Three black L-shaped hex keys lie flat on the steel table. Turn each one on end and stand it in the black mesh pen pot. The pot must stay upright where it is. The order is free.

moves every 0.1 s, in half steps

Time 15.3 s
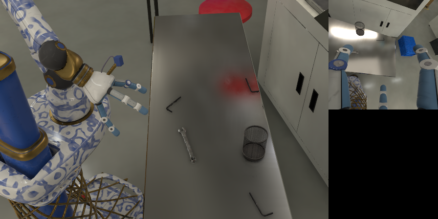C542 R471679449574565484473506404142t500418647i571541647m429541647e380612522

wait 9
R502502500
R515510494t500506500i495497500m505497500
R531518488500502502500t500512500i490494500m510494500
R552528478507510505500t500511500i490494500m510494500
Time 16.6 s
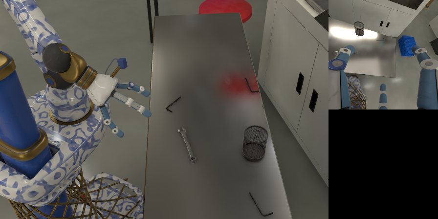C542 R474681447574566484473507404134t500425647i565538647m435538647e383611519

R567534470513518507500t500509499i491495499m509495499
R584540460515528506500t500506500i491495500m509495500
R594544457519536506500t500505500i490495500m510495500
R598546460520540502500t500506500i490494500m510494500
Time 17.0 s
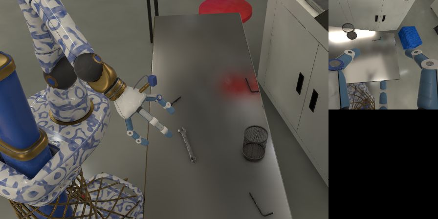C542 R489688440568571480458515410112t500434647i555532647m445532647e404608509

R598548462520542498500t500507500i490494500m510494500
R601550468517544492500t500508500i490494500m510494500
R601550472515546488500t500508500i490494498m510494498
R596550481516548484500t500508500i490494494m510494494
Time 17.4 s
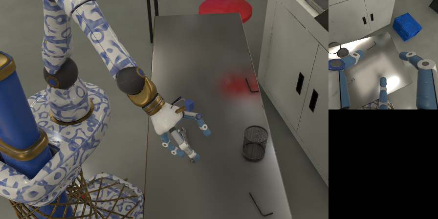C542 R513701432561573469431530434084t500444647i541524646m459524646e428612501

R595552485516548480500t500508500i490494490m510494490
R596556491514550480500t500508500i489494488m511494488e574538463
R592558497516552480500t500511495i490494492m510494492e560542445
R587556506516552478500t500512491i490494496m510494496e556546447
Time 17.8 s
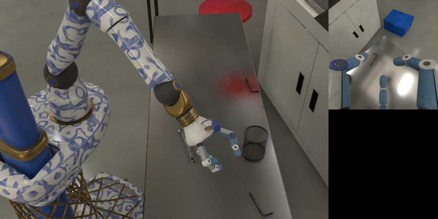C542 R531712429558570458419545463059t500453647i529516635m472516635e445620493

R582556513515554476500t500512489i492495499m508495499e566554466
R579558519515556474500t500512490
R571562526517556474500t500509494
R560566531517556476500t500507498
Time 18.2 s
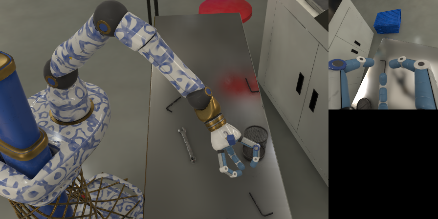C542 R549727432548567444423563509033t500471633i520511633m481511633e461633489

R551568536520556478500t500505500
R539566538528556485500t500505500
R527564539537556490500
R512562537542554495500
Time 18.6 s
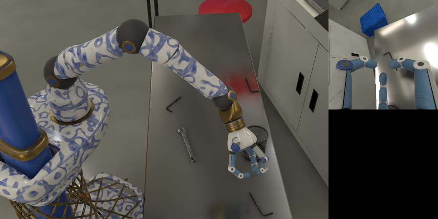C542 R557742440531575441444564552028t500477633i519511633m481511633e473648488

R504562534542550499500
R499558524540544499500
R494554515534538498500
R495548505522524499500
